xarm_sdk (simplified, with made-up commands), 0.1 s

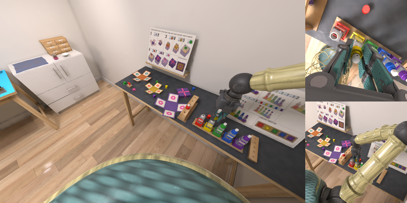R 536 -272 140, 0 0 -100, -21 -98 0, 23. Camera 129 15 624, 67 14 -73, 21 -98 0
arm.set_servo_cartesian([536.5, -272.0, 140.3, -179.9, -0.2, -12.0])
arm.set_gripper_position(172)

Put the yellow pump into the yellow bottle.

arm.set_servo_cartesian([535.8, -271.7, 128.0, -179.9, -0.3, 0.9])
arm.set_gripper_position(1)
